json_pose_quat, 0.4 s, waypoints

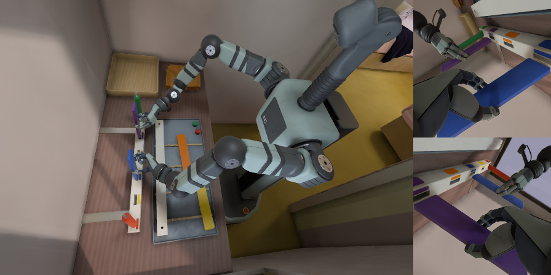R 660 -148 955, 93 -2 -37, 2 100 0, 39, tips 13 12 104, 20 64 105, 6 64 105, -9 36 47. L 660 69 952, 93 -1 -37, 0 100 -1, 39, tips 13 -12 105, 20 -64 105, 5 -64 105, -9 -36 47. Base. Camera 546 391 1727, -22 -49 -84, -98 11 19
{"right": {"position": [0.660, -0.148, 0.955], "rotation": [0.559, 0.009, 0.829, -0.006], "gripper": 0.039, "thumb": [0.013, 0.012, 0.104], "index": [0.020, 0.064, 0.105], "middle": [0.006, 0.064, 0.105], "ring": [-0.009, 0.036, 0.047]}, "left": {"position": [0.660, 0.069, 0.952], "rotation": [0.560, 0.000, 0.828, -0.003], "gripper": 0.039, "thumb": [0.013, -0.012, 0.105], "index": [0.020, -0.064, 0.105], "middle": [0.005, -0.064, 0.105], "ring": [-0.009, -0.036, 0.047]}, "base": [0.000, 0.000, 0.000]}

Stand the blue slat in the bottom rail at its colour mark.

{"right": {"position": [0.661, -0.148, 0.945], "rotation": [0.559, -0.001, 0.829, -0.005], "gripper": 0.025, "thumb": [0.015, 0.040, 0.097], "index": [0.019, 0.050, 0.102], "middle": [0.005, 0.050, 0.101]}, "left": {"position": [0.661, 0.068, 0.942], "gripper": 0.024, "thumb": [0.015, -0.040, 0.097], "index": [0.019, -0.050, 0.102], "middle": [0.004, -0.050, 0.101], "ring": [-0.009, -0.036, 0.046]}}
